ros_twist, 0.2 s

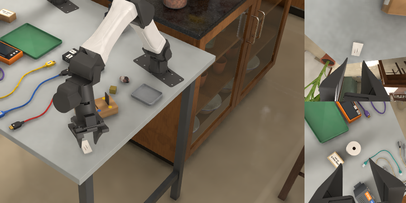R 351 -333 926, 33 30 -90, 94 -13 30, 75. L 486 445 836, 15 37 -92, -94 35 -1, 42. Camera 1087 1281 1912, -54 -52 -66, -73 68 5

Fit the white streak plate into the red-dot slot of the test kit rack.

right_twist: {linear: {x: 0.000, y: 0.000, z: 0.000}, angular: {x: 0.00, y: 0.00, z: 0.00}}
right_gripper: {position: 0.075}
left_twist: {linear: {x: 0.007, y: -0.006, z: -0.044}, angular: {x: -0.06, y: 0.00, z: 0.07}}
left_gripper: {position: 0.041}
